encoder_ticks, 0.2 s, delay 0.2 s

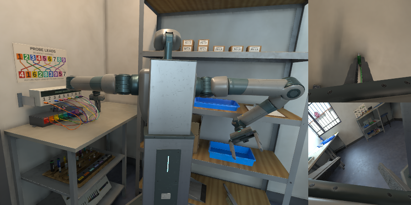R joints 69 110 -135 136 -84 93 -101, -118 -428 819, -89 31 -33, 45 66 -60, 128. L joints 83 63 -91 77 -93 70 -172, 678 550 814, 21 -2 -98, -12 -99 0, 11. Torso joints 623. Base. Camera -889 128 1235, 98 -7 -20, -6 -100 4
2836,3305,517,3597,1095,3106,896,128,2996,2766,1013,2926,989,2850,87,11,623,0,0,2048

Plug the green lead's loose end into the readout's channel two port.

2836,3305,517,3597,1095,3106,896,128,3058,2788,1035,3029,983,2935,167,0,623,0,0,2048
